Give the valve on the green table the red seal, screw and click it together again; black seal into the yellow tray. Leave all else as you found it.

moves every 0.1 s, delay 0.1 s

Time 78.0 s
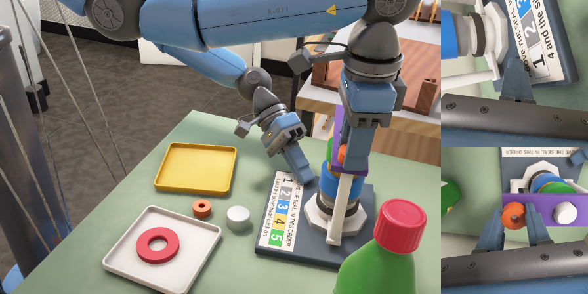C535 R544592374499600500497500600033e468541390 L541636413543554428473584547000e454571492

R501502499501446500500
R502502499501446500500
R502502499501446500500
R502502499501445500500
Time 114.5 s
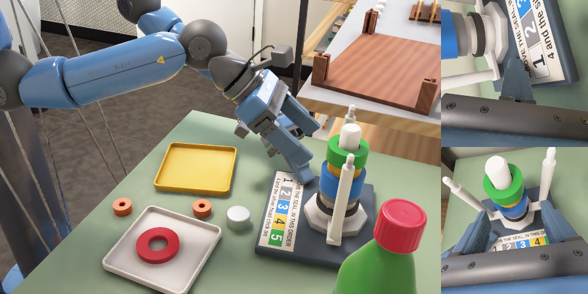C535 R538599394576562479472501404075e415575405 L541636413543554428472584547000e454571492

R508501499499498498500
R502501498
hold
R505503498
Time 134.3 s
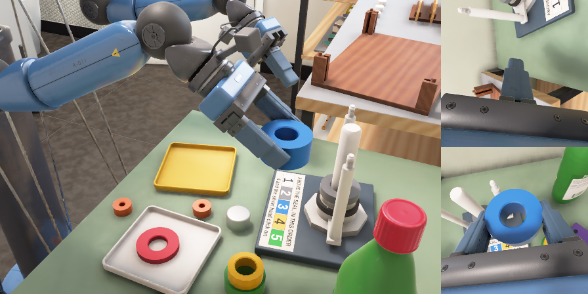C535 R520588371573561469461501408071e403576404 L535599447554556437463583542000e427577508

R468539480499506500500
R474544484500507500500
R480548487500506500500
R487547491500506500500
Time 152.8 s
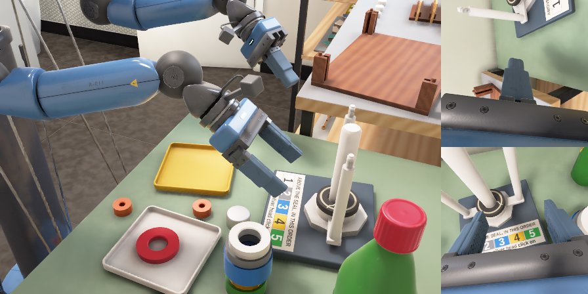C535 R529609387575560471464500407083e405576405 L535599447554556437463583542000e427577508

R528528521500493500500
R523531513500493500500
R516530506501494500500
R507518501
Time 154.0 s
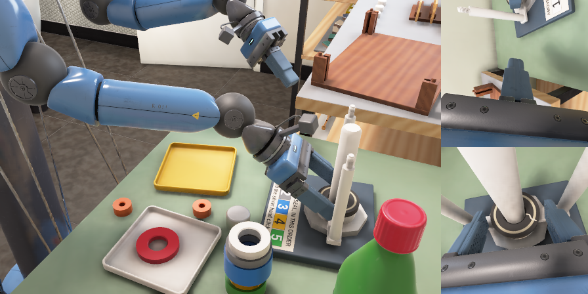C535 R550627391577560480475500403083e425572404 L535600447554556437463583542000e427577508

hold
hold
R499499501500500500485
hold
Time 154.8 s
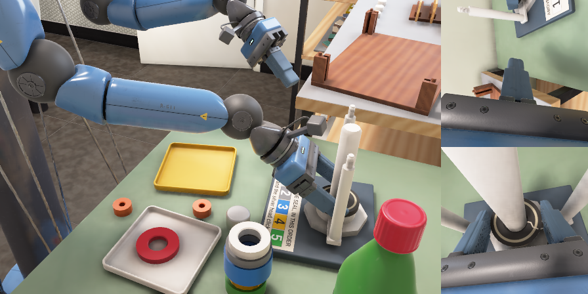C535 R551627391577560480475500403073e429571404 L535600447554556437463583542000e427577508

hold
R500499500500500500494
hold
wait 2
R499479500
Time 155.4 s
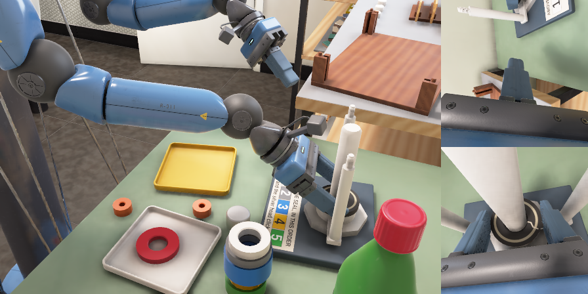C535 R551627391577560480475500403072e429571404 L535599447554556437463583542000e427577508

R499457500
R499448500
R500447500
R500447500
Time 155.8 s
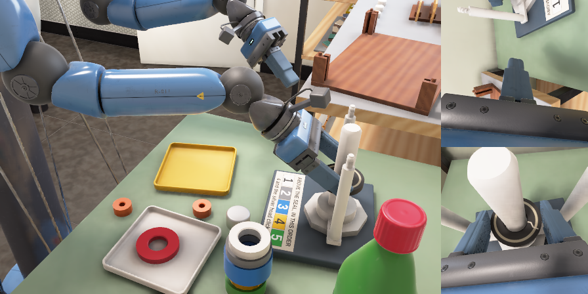C535 R551611391577560480475500403072e426572404 L535599447554556437463583542000e427577508

R501447500
R501452500
R499459501
R489466507500499500500
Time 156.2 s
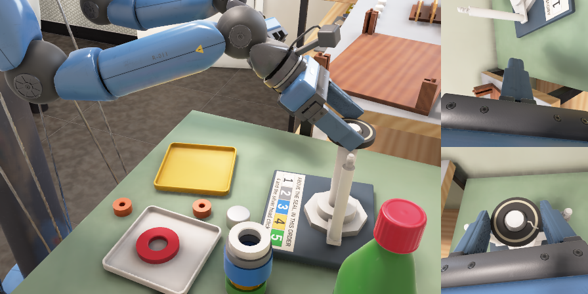C535 R551586391577560480475500403072e429571404 L535599447554556437463583542000e427577508

R479473513
R468490519500499500500
R461507523500499499500
R458518524500499499500
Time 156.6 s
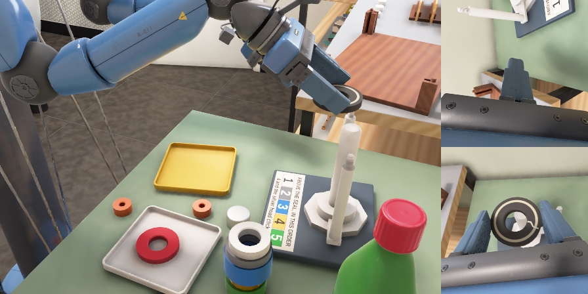C535 R540578397578560481476500403072e418574406 L535600447554556437463583542000e427577508

R459523524500499500500
R461526523500499500500
R463528522500498500500
R464529522
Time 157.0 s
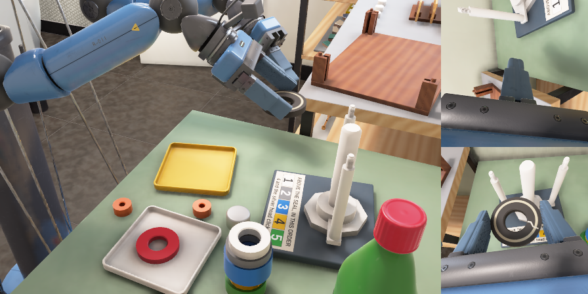C535 R524587406578560482477500403072e403576406 L535599447554556437463583542000e427577508

R464530522500499500500
R464530521500498500500
R464531521
R465532521
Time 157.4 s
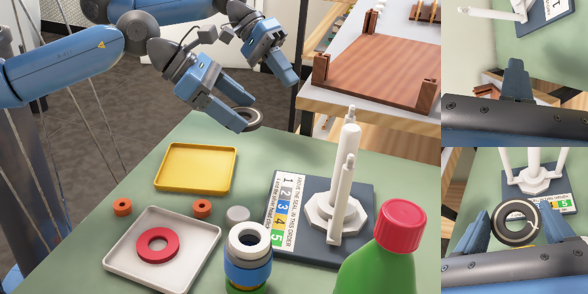C535 R508601416579559484480500402072e386576401 L535599447554556437463583542000e427577508

R466533520500499501500
R467534519501498501500
R468535519
R472534516500498501500
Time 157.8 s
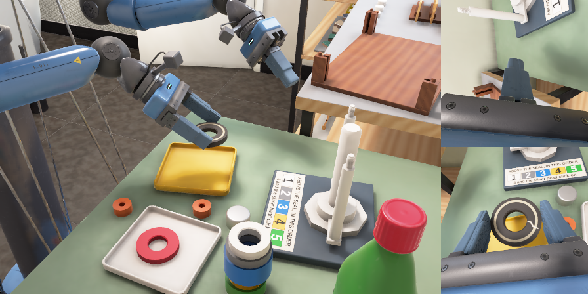C535 R492615425579560485481500402072e377574393 L535599447554556437463583542000e427577508

R479531513
R488519507
hold
hold
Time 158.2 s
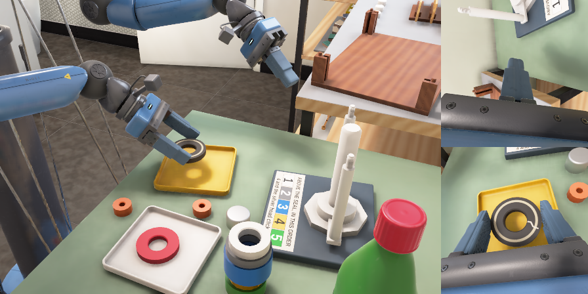C535 R483628430579560486483500401072e377573388 L535599447554556437463583542000e427577508

hold
R508515499
R514528498
R510524499
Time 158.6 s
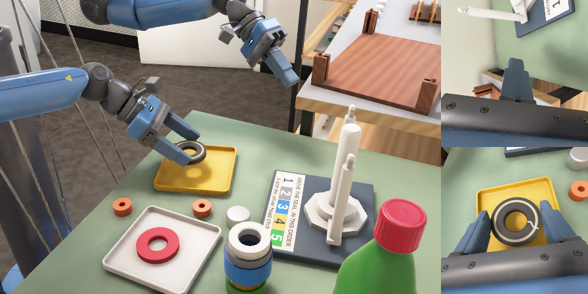C535 R485632430579560486483500401072e380574392 L535599447554556437463583542000e427577508

R503514500500500500510
R500507500
hold
hold
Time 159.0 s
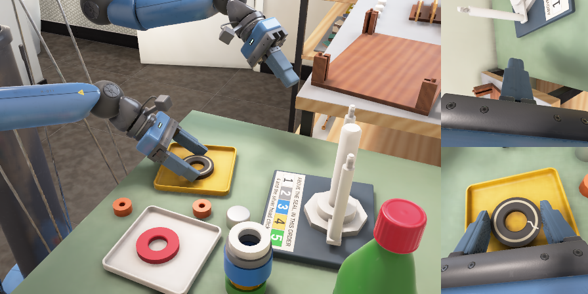C535 R487638430579560486483500401072e381574393 L535599447554556437463583542000e427577508

hold
hold
R501488500
R499476497
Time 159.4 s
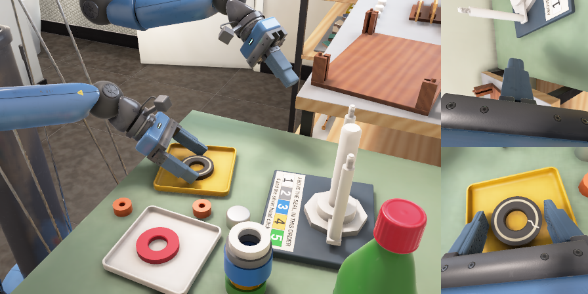C535 R487637430579560486483500401082e380574392 L535599447554556437463583542000e427577508

R492474482500503499500
R485478464500506498500
R481485455500507498500
R480491451500507499500
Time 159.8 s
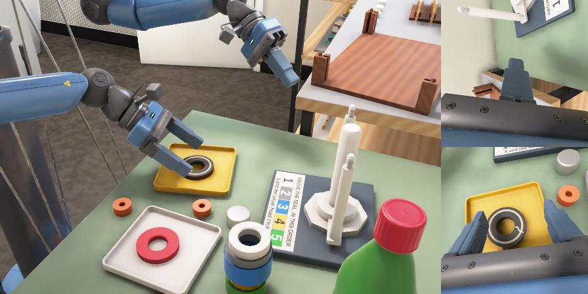C535 R483627419579559482478500403082e369571388 L535599447554556437463583542000e427577508

R480495450500507500500
R480498451499508500500
R480500453499508500500
R481501455500507500500
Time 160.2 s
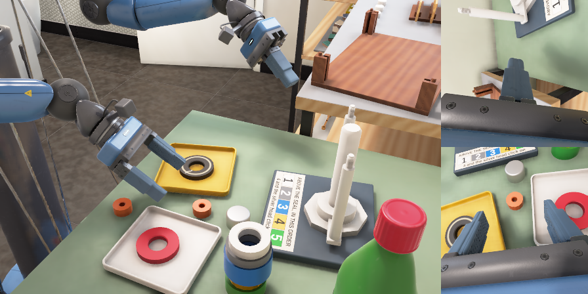C535 R475625400576559475468500405082e357567392 L535599447554556437463583542000e427577508

R482506458500506501500
R484510462500505501500
R490507475500504500500
hold
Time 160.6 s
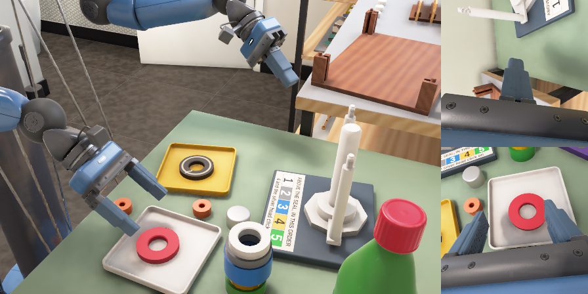C535 R466628380573560468459501409082e351564415 L535599447554556437463583542000e427577508

R500500498
hold
hold
R512510493
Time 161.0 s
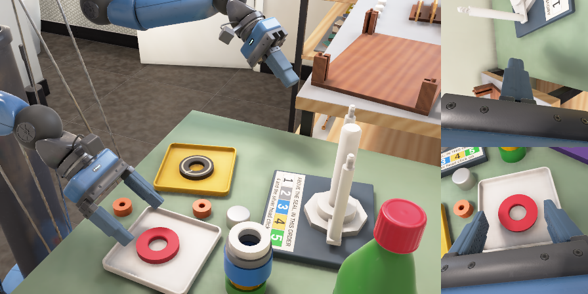C535 R466629379573560467458501409082e351564415 L535599447554556437463583542000e427577508

R522519488
R517521491
R506518497
R500510500
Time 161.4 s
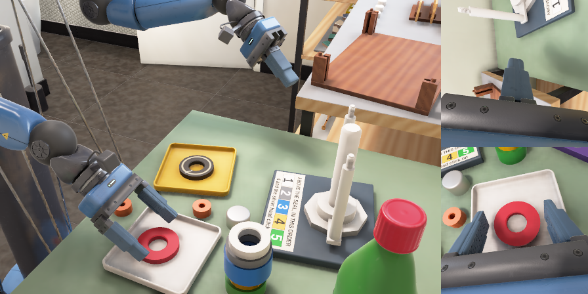C535 R473636375573560467458500409082e360568415 L535600447554556437463583542000e427577508

R498503501
hold
R499500501500500501486
R500500500
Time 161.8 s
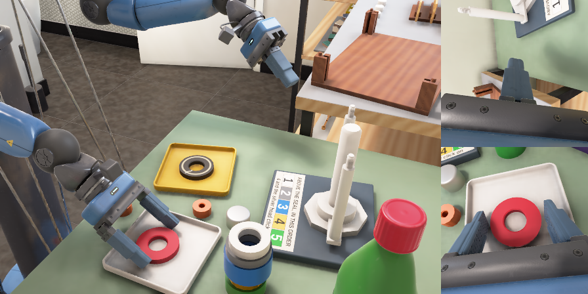C535 R472638376573560467458500409082e360568415 L535599447554556437463583542000e427577508

hold
hold
hold
hold
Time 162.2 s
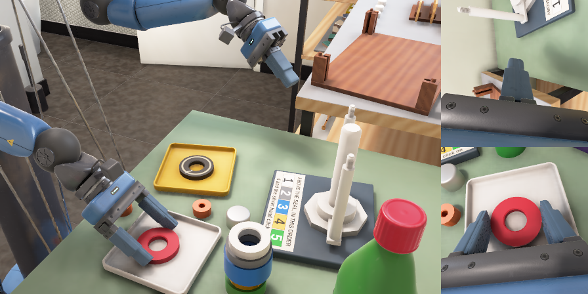C535 R472638376572561467458500409072e360568415 L535599447554556437463583542000e427577508

R500499500500500500495
hold
R500500500
hold
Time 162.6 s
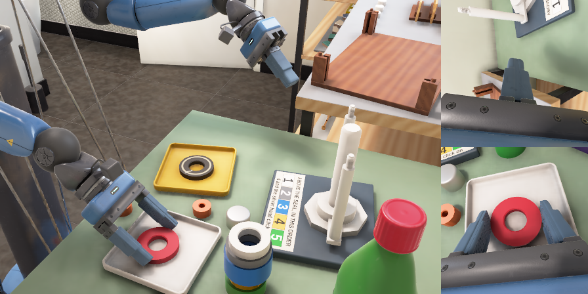C535 R472638376572561467458500409072e360568415 L535599447554556437463583542000e427577508

hold
R500489500
R502477501
R511466503500499500500
R522458504500498499500
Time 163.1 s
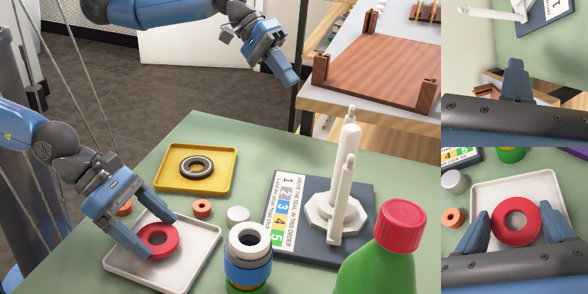C535 R473631376572561467458500409072e359568415 L535599447554556437463583542000e427577508

R531457505500497500500
R536460506500497500500
R539462507500497500500
R539464508500497500500
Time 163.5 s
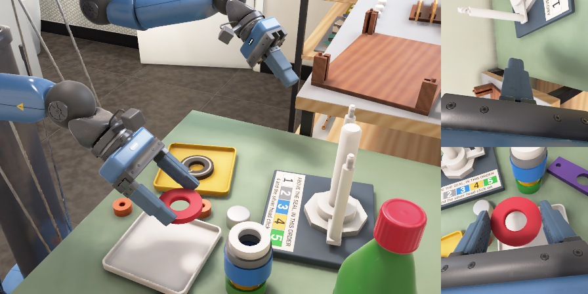C535 R487613378574561470462500407072e367572410 L535599447554556437463583542000e427577508

R540465508
R541466507500498500500
R542467508500497500500
R543468508500497500500
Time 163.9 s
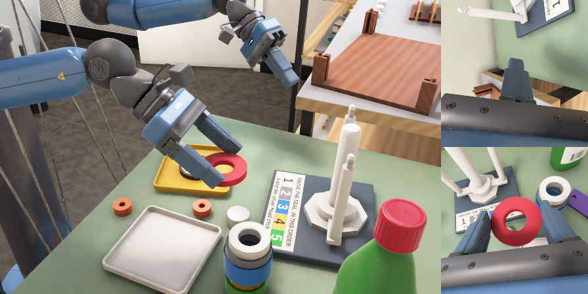C535 R505597382575561472465500406072e386576406 L535599447554556437463583542000e427577508

R544470508500497500500
R544471508500497499500
R545473509500497499500
R547476509500497500500
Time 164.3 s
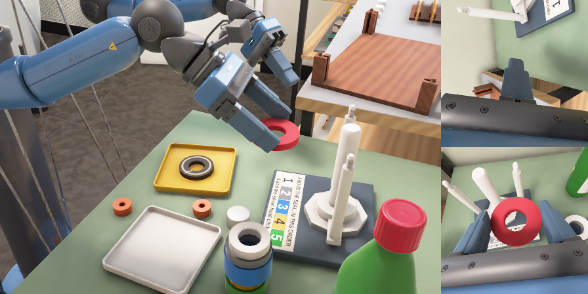C535 R525584386576560476470500405072e408576404 L535599447554556437463583542000e427577508

R549482509
R548491509500498500500
R538509507500497500500
R525522504
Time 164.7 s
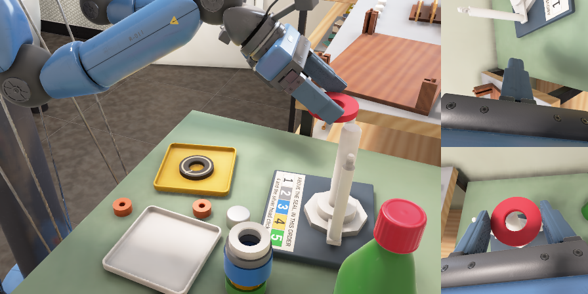C535 R544578389576561478472500404072e425572404 L535599447554556437463583542000e427577508

R511518502500499499500
hold
hold
hold
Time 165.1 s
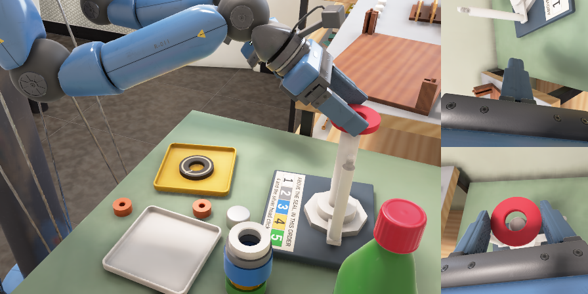C535 R552584391577560479474500403072e429571404 L535599447554556437463583542000e427577508

R499505500
R499509500
R500512499
R500515499
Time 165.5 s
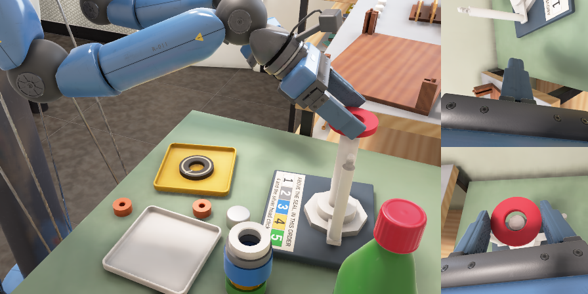C535 R551587391577560479475500403072e428571404 L535599447554556437463583542000e427577508

R499523500
R499532500
R499537500
R499540500
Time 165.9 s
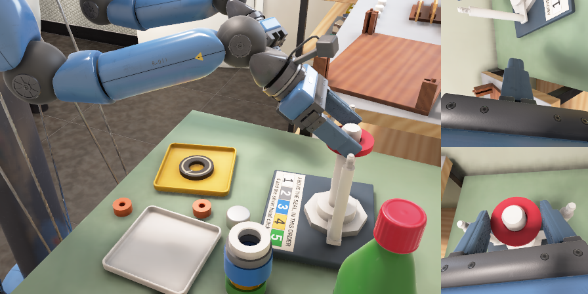C535 R551599391577560479474500403072e426572404 L535599447554556437463583542000e427577508

R500541500
R500541500
R499539500
R499535500
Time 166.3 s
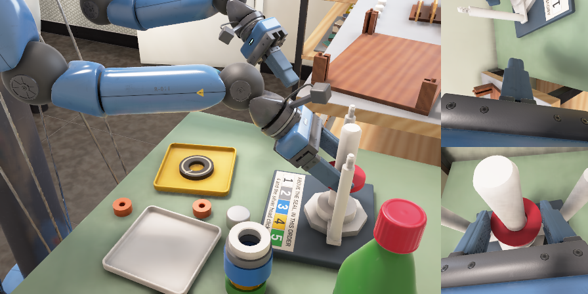C535 R551615391577560479475500403072e426572404 L535599447554556437463583542000e427577508

R500524501
R500514501501500500511
R499507500
hold
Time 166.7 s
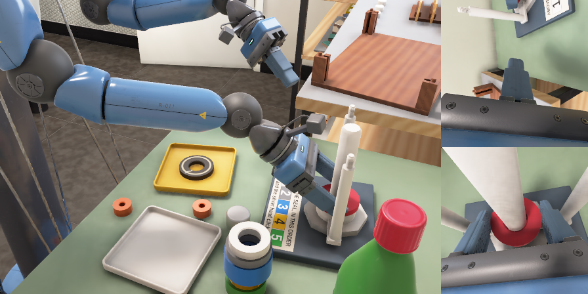C535 R551627391577560480475500403072e428571404 L535599447554556437463583542000e427577508

hold
hold
hold
hold
hold
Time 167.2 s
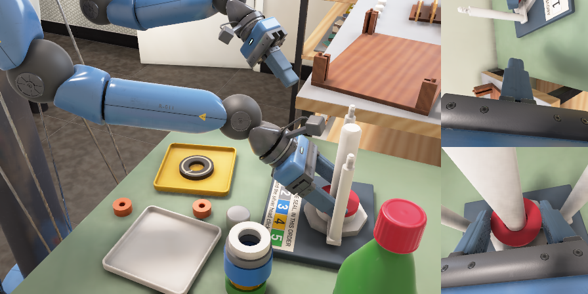C535 R551627391578560480475500403072e428571404 L535599447554556437463583542000e427577508

hold
hold
hold
hold
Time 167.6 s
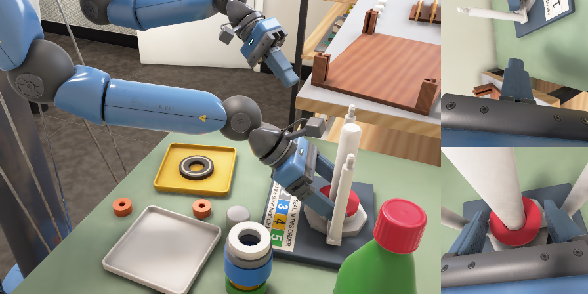C535 R551627391577560480475500403083e428571404 L535599447554556437463583542000e427577508

hold
R478493506
R457486510500501500489
R457474503500504500500
R468462492499507500500
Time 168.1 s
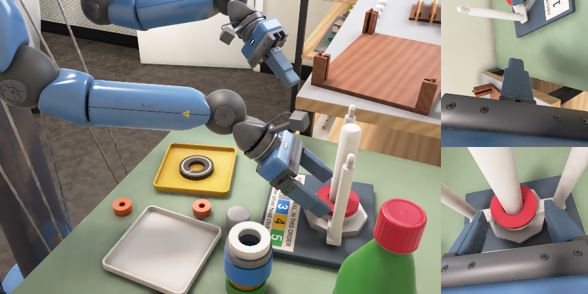C535 R539623393577561479473500404083e413575405 L535600447554556437463583542000e428577508

R471463479499509500500
R470470470500510500500
R469477464500510500500
R468482460500510500500
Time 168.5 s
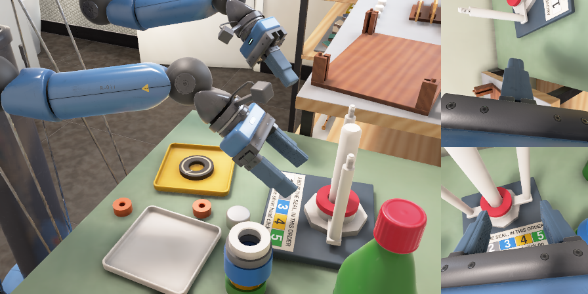C535 R528609385574560470462500407072e404576404 L535599447554556437463583542000e427577508

R467486458500510500500
R467490457499509500500
R471498461499508500500
R477504467500508500500
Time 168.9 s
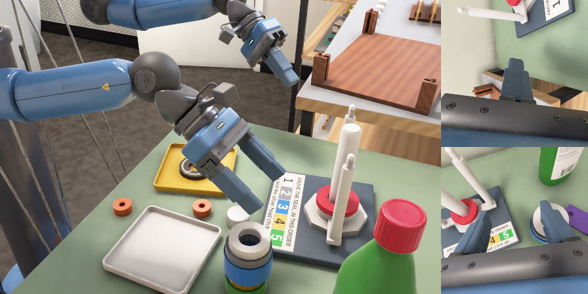C535 R512603364569560459449500414072e393577405 L535599447554556437463583542000e427577508

R487504481
R496502494
hold
hold
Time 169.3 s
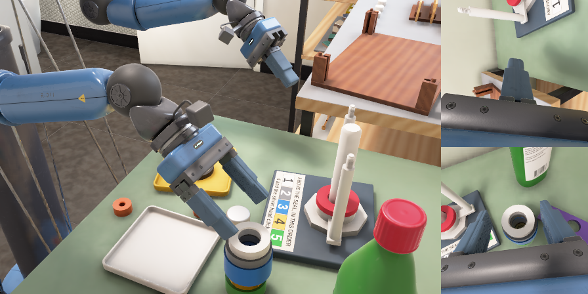C535 R507604357566560455444500417072e392576406 L535599447554556437463583542000e427577508

hold
hold
R505508496500501500500
R509518493
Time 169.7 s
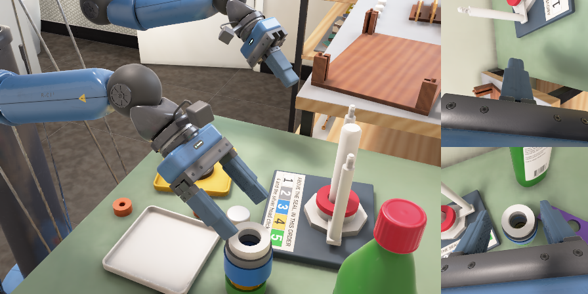C535 R507605357566560455444500417072e393577406 L535599447554556437463583542000e427577508

R506521495
R502519499
R500511500
hold
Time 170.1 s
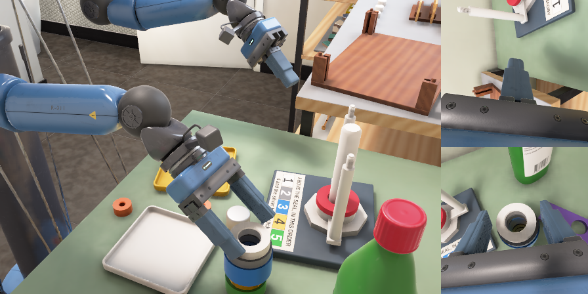C535 R510614355566560455443500418072e395577405 L535600447554556437463583542000e427577508

hold
R499499501500500501482
hold
R500500500500500500500
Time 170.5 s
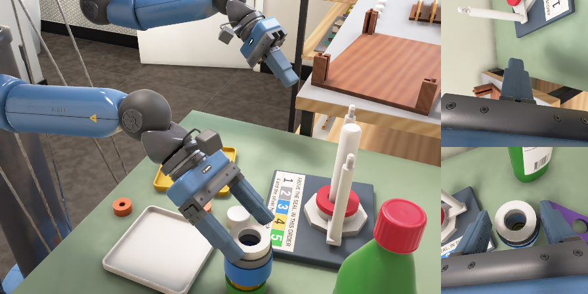C535 R509614356565561455443500418072e395577405 L535599447554556437463583542000e427577508

hold
hold
hold
hold
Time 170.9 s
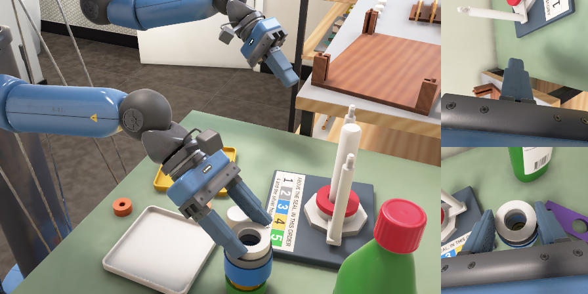C535 R509614356565560455443500418058e394577405 L535599447554556437463583542000e427577508

R500500500500500500495
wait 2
R500489500
R500477501500499500500
R501465509500497500500
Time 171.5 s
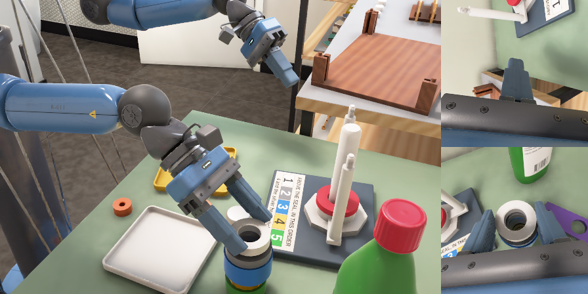C535 R510610356566560455443500418058e394577405 L535599447554556437463583542000e427577508

R504457517500494500500
R513457524500492500500
R523461527500492500500
R531468529500492500500
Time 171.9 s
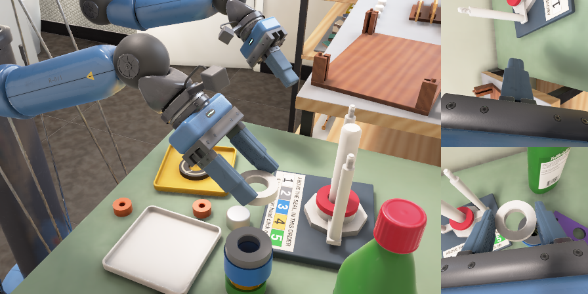C535 R513593364569560461451500413058e396577405 L535599447554556437463583542000e427577508

R537475530500492500500
R541481530500492500500
R543486530501492500500
R544491529501492500500
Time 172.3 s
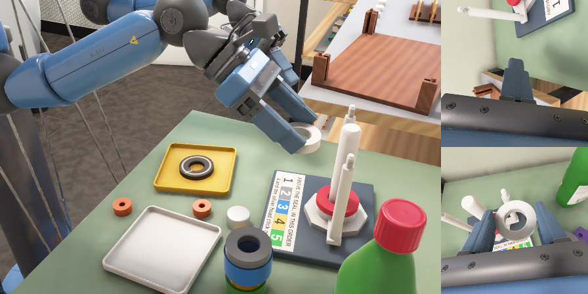C535 R530582377573561469462499407058e410576403 L535599447554556437463583542000e427577508

R544496528500492500500
R539505524500493499500
R532511519500494499500
R518509511500496499500
